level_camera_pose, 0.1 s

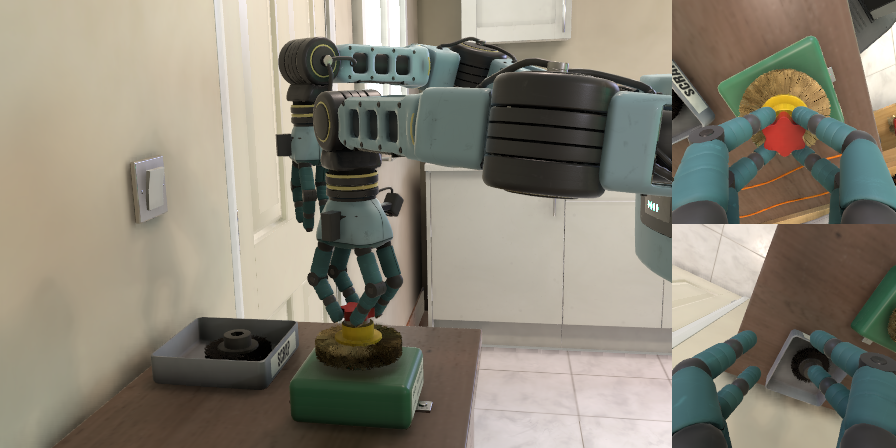R -36 206 1060, 0 100 0, 22 0 -98, 45, tips 19 -31 131, 19 30 131, -19 31 131, -19 -30 130. L 13 274 831, 0 100 0, 77 0 -64, 13, tips 19 14 129, 19 -15 130, -19 -14 130, -19 15 129. Base. Camera 394, -1 20 98, 100 4 0
R491551515500600500522500402045t500500500i500500500m500500500r500500500 L503568458500600500577500436013t500500500i500500500m500500500r500500500 B500500500

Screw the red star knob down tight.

Rm500501500 L503568458500600500578500437000t499493497i500512496m500512495r500489496
